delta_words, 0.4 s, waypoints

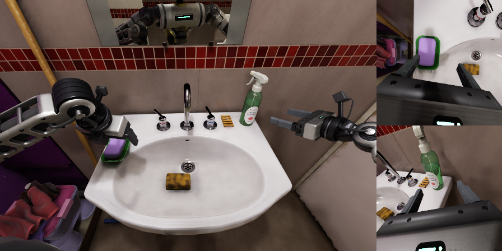R 329 329 414, -48 34 81, 86 0 51, 84. L -216 349 322, -1 93 36, 99 5 -10, 92. Base. Head 17 42. Camera 1278, 0 67 74, 100 0 0

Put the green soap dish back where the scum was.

R right 0 L left 36 down 19 away 10 tipaway 1 ccw 8 tipleft 1 B500500500
